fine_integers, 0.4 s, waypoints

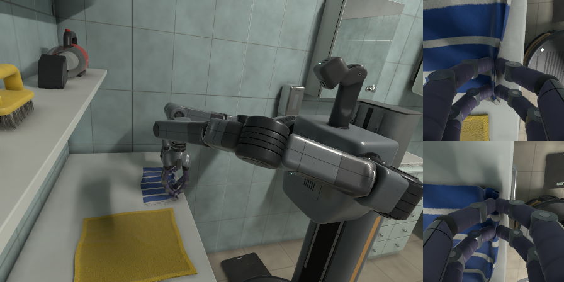R 491 -474 891, 3 0 -100, -100 -2 -3, 0, tips 22 -3 176, 22 9 177, -22 11 177, -22 -6 176. L 512 -279 891, 4 0 -100, -100 8 -4, 0, tips 22 9 176, 22 -9 177, -22 -8 176, -22 10 176. Camera 690 588 1445, -32 -88 -35, -95 30 11
49074,-47446,89118,-22271,21896,-341,0,2237,-327,17567,2211,890,17696,-2211,1114,17674,-2211,-621,17556,51207,-27907,89068,-21110,22847,-461,0,2202,930,17644,2211,-947,17661,-2211,-825,17620,-2211,1044,17603

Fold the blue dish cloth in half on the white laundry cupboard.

48946,-47450,89090,-22283,21905,-337,0,2231,2211,16053,2211,-2965,15364,-2211,-2683,15374,-2211,2946,15331,50960,-27822,89043,-21106,22853,-446,56,2202,-1763,16147,2211,2754,15374,-2211,2850,15346,-2211,-2625,15420
